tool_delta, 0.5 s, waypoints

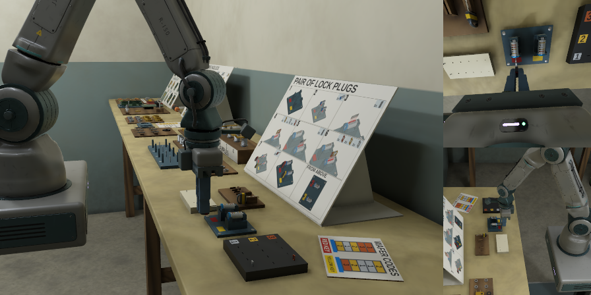R -35 293 806, 0 100 2, 28 2 -96, 5. Camera 331, 0 22 98, 100 0 0

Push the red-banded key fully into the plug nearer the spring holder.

R513500500502500500495
